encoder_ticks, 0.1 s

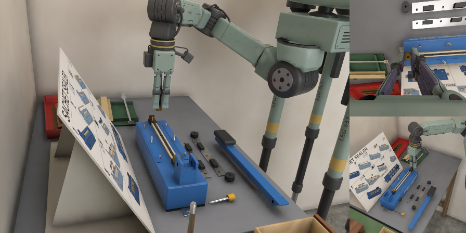R joints 80 107 -73 118 -67 97 -123, 605 -118 885, 0 0 -100, 27 96 0, 15. Torso joints 539. Base. Camera 986 619 1201, -47 -79 -40, -87 48 7
2961,3270,1223,3388,1291,3147,650,15,539,0,0,2048

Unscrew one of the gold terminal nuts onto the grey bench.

3005,3307,1220,3419,1328,3111,957,12,539,0,0,2048
